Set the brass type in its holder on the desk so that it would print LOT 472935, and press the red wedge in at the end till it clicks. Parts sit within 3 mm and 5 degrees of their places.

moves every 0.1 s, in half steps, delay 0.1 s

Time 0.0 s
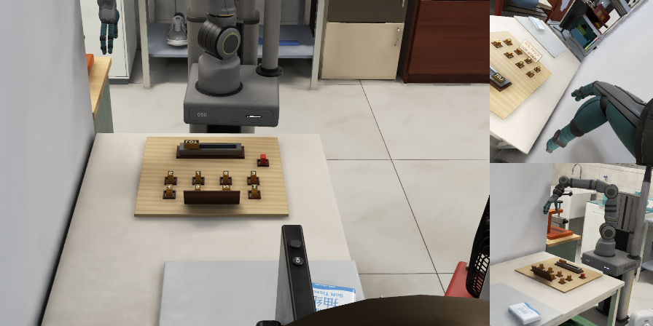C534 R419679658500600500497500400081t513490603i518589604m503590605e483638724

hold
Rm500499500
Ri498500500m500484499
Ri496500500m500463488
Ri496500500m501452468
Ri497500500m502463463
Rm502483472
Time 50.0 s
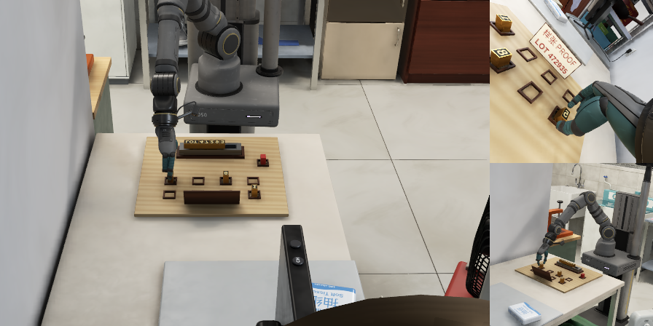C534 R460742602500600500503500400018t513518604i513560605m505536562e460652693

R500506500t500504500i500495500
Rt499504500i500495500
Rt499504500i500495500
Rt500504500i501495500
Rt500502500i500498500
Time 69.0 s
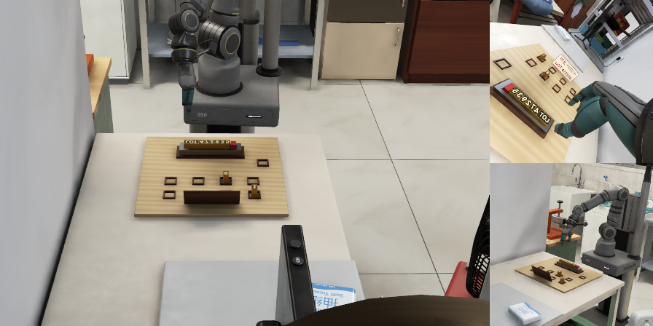C534 R470716640500600500504500400027t513512605i513567605m505537562e496639732

hold
hold
hold
hold
hold
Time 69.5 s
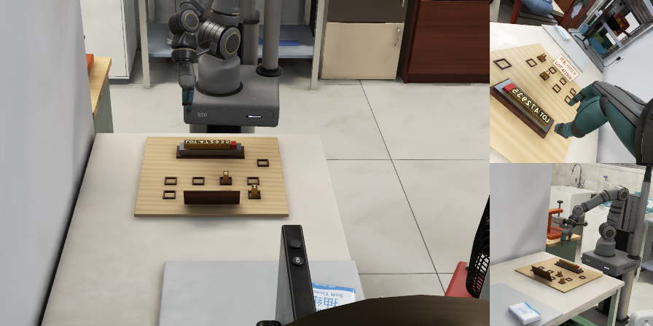C534 R470716640500600500504500400027t513512605i513567605m505537562e496639732

done
